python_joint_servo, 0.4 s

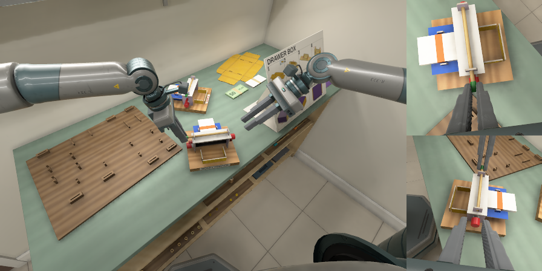R joints 81 73 -88 111 -57 57 119, 526 -275 130, 5 70 -71, 100 -7 0, 28. L joints 92 20 -98 104 -87 65 -11, 549 -53 90, -2 -31 -95, -100 7 0, 9. Torso joints 658. Base. Camera 131 -21 580, 63 -16 -76, -24 -97 0
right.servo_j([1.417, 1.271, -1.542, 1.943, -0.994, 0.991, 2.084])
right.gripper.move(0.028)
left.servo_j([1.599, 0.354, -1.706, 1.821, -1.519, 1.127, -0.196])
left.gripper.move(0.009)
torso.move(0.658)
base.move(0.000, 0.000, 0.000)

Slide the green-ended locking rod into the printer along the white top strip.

left.servo_j([1.597, 0.316, -1.702, 1.802, -1.526, 1.127, -0.175])
left.gripper.move(0.000)
